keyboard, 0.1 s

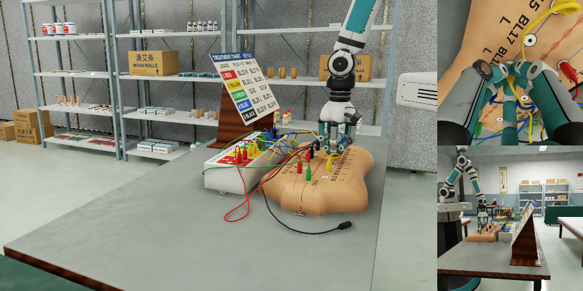R 340 301 999, 0 100 0, -69 0 72, 7, tips 0 -10 146, 10 -3 146, 7 10 147, -8 10 146, -10 -3 147. Base. Camera 395, 0 27 96, 100 1 0

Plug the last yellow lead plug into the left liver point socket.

> f2 z7
